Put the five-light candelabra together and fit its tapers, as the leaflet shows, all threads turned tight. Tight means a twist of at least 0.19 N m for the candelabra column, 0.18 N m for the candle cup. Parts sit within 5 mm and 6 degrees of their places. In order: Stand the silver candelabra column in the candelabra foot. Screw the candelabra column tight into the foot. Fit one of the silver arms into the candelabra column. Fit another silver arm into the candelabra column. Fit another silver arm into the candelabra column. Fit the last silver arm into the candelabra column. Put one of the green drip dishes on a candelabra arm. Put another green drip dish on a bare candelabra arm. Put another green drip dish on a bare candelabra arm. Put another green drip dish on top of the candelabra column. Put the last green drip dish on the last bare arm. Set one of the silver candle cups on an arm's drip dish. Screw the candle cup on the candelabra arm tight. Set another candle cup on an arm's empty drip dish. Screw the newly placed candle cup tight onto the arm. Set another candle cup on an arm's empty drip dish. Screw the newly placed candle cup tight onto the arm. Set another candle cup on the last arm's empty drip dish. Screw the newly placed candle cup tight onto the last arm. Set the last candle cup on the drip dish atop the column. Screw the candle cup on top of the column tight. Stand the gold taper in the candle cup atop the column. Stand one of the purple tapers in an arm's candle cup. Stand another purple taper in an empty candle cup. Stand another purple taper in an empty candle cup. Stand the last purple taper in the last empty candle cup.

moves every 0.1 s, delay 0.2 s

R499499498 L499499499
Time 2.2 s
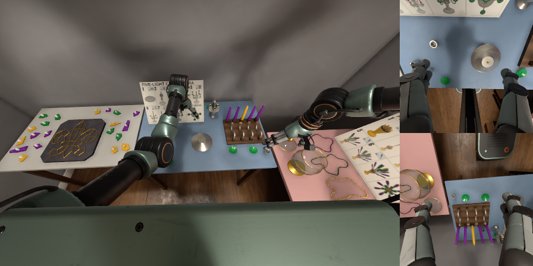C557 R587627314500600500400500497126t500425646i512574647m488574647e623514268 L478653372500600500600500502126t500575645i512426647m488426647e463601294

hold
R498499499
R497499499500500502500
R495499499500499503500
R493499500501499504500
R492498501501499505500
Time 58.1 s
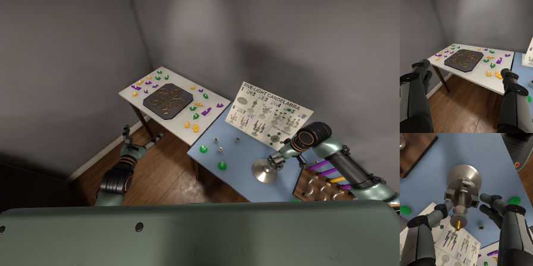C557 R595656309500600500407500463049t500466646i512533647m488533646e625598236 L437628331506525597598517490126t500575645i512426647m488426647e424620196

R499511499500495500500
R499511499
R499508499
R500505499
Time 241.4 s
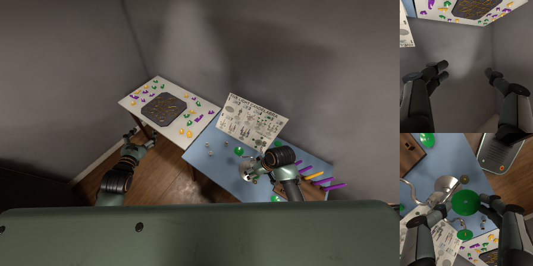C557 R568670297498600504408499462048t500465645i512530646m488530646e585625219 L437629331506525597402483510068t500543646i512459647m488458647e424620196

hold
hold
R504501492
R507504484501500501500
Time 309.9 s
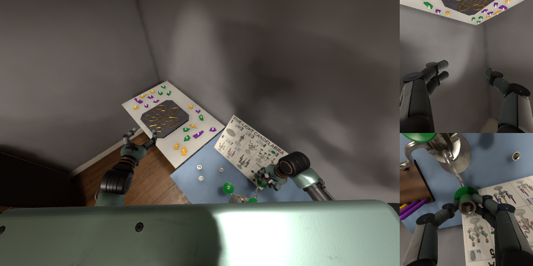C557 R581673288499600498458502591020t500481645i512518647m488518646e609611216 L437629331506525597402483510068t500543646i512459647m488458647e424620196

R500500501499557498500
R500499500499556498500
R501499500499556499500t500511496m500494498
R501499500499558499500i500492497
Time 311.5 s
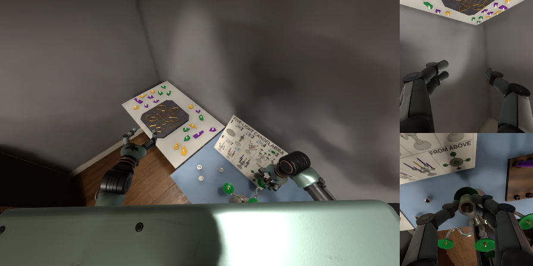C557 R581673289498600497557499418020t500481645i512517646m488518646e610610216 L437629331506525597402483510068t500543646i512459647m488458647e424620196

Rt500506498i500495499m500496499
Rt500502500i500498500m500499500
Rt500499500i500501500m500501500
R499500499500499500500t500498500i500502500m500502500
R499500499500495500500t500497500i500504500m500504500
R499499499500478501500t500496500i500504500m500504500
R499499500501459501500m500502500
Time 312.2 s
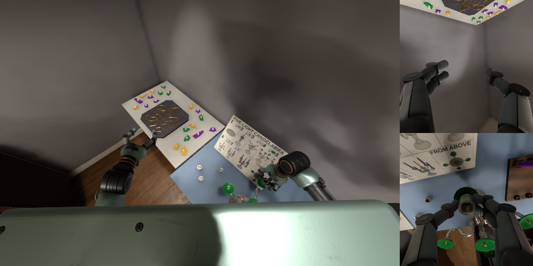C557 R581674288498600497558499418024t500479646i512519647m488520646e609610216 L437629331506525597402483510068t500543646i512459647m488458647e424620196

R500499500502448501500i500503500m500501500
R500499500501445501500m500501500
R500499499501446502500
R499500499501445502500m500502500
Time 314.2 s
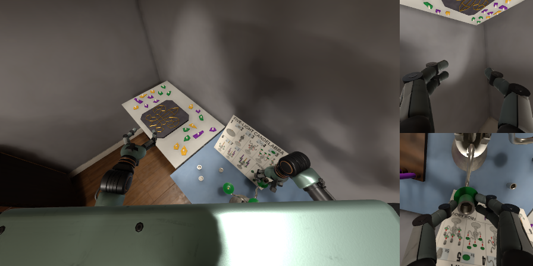C557 R581673288498600497407499536033t500474646i512524647m488525646e609610216 L437629331506525597402483510068t500543646i512459647m488458647e424620196

R499499500501446502500
R499499499501445502500
R500499500501446501500
R500499500501446501500
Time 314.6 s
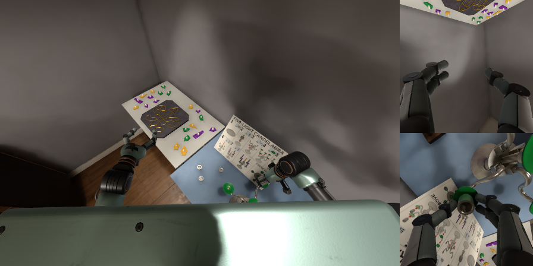C557 R581674289497600497408497460033t500474646i512524647m488525646e609610216 L437629331506525597402483510068t500543646i512459647m488458647e424620196

R500499500501446502500
R499500499501447502500
R500500499502445501500
R500499499502450501500
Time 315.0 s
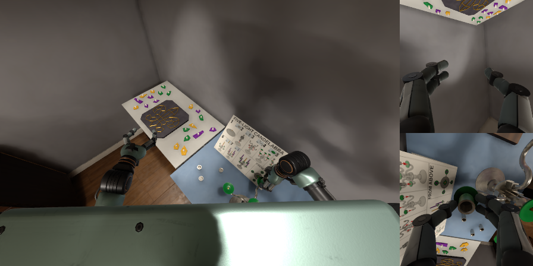C557 R581673289497600497464496407033t500474646i512524647m488525646e609610216 L437629331506525597402483510068t500543646i512459647m488458647e424620196

R499499499501469501500
R499499500500488501500
hold
hold
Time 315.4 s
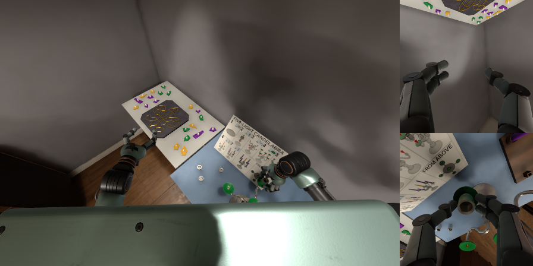C557 R581673288497600497520498402033t500474646i512524647m488525646e609610216 L437629331506525597402483510068t500543646i512459647m488458647e424620196

Rt500505500i500495500m500496500
Ri500494500
R500500499500501499500t500505500m500496500
R500500499500502499500t500501500i500496500m500496500
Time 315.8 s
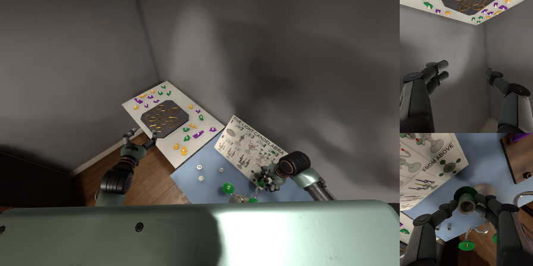C557 R581673289497600497521498402029t500476646i512522647m488523646e610610216 L437629331506525597402483510068t500543646i512459647m488458647e424620196

R500499500500507500500m500496501
R500499499500514500500t500504499i500497499m500499500
R500500499499531499500t500509497i500495498m500497498
R500500500499547499500t500508497
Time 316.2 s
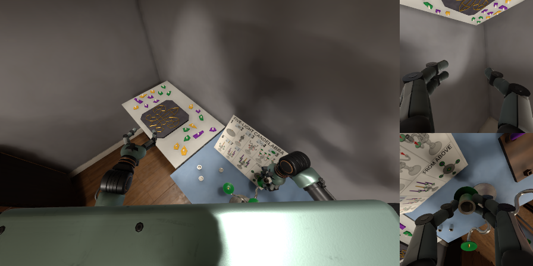C557 R581673289498600497514497401024t500478646i512519647m488519647e610610216 L437629331506525597402483510068t500543646i512459647m488458647e424620196

R499499500499556499500
R499499499499556498500t500507498i500495498m500495499
R499499499499556498500t500508498i500494498m500494499
R499499499499557498500t500508497
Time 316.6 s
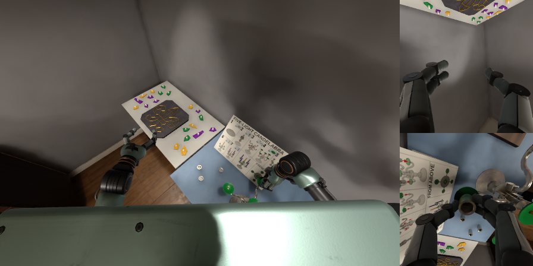C557 R581674289497600497449496414021t500480645i512518646m488519646e610610216 L437629331506525597402483510068t500543646i512459647m488458647e424620196

R499499499499558499500t500510497i500493498m500493498
R499499500499558499500t500511496i500492497
R500500499499557499500t500512496i500491497m500492497
R500500499499556498500t500512496i500490497m500491497
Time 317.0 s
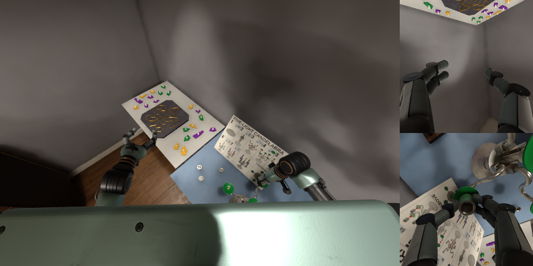C557 R581674289498600498402497480020t500481645i512517646m488519646e609610216 L437629331506525597402483510068t500543646i512459647m488458647e424620196

R499499499498557498500t500511496i500491497m500492497
R499499500499557499500t500512496i500490497m500491497
R499499500499558499500t500508497i500493498m500494498
R500499500499556498500t500509497i500492498m500493498
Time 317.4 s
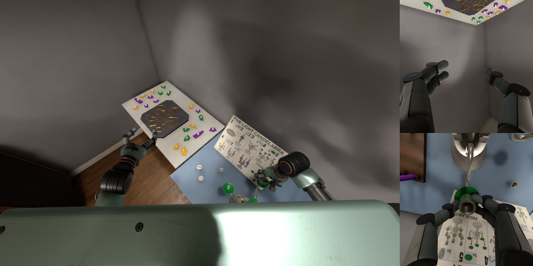C557 R581674289498600497418500558020t500481645i512517646m488519646e609611216 L437629331506525597402483510068t500543646i512459647m488458647e424620196

R500499500499557498500t500508497i500493498m500494498
R500499500499556498500
R500499500499557499500t500509497
R500499500499557499500t500511496i500492497m500493497
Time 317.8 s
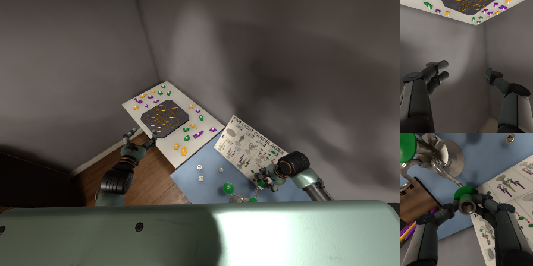C557 R581674289499600497486503599020t500481645i512517647m488519646e608611216 L437629331506525597402483510068t500543646i512459647m488458647e424620196

R500499500499558498500t500512496i500491497m500492498
R500499500499558498500m500492498
R500499500499556498500
R500499500499556498500
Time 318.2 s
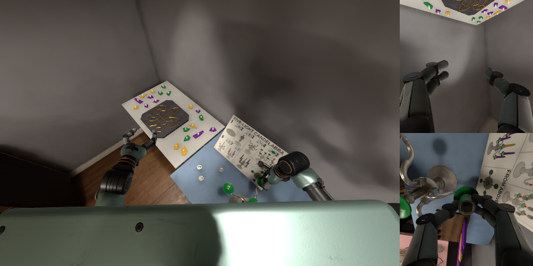C557 R581674289498600497564503577020t500480645i512517646m488518646e608611216 L437629331506525597402483510068t500543646i512459647m488458647e424620196

R500500500499558498500t500510496i500494498m500495498
R500500500499557499500t500511496i500493498m500494498
R500499500499557499500t500510497i500494498m500495498
R501499500499557498500t500511496i500493498m500494498
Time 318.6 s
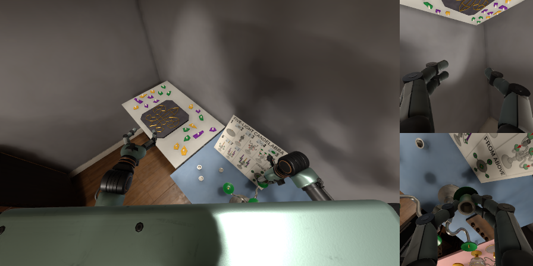C557 R581674289498600497600502505020t500480645i512517646m488518646e608611216 L437629331506525597402483510068t500543646i512459647m488458647e424620196

R500499500499558498500t500512496m500493498
R500500500499554499500
R500500500499534499500
Rt500509497i500494498m500494498
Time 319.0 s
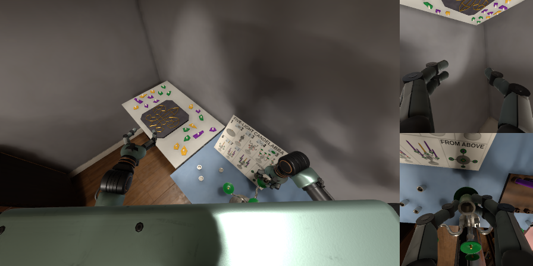C557 R581674289498600497572499431020t500480645i512517646m488518646e609611216 L437629331506525597402483510068t500543646i512459647m488458647e424620196

R500499499500502500500t500507498i500495499m500496499
R500499499
hold
Rt500505498i500496499m500497499
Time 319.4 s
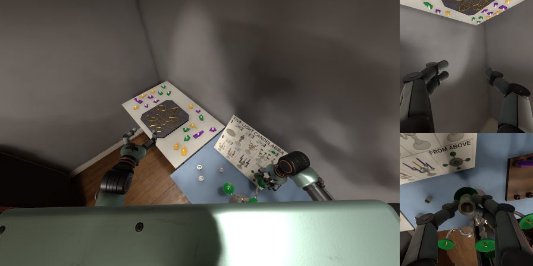C557 R581674289498600497556498418021t500480646i512517647m488519646e609611216 L437629331506525597402483510068t500543646i512459647m488458647e424620196

Rt500502500i500499500m500499500
Rt500499500i500501500m500501500
R499500500500499500500t500498500i500502500m500502500
R499500499500495500500t500497500i500504500m500504500
R499499499501478501500t500496500i500505500m500505500
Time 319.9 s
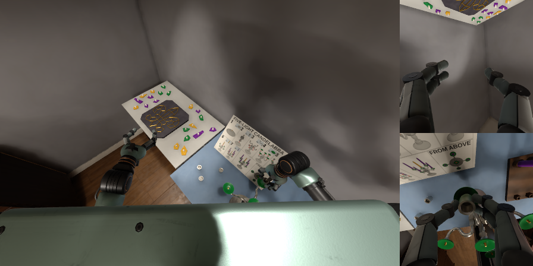C557 R581674289498600497557498418022t500479646i512518647m488519646e609611216 L437629331506525597402483510068t500543646i512459647m488458647e424620196

R500499499501459501500i500506500
R500499500501448501500i500504500m500502500
R499500500501446502500
R499499500501446502500
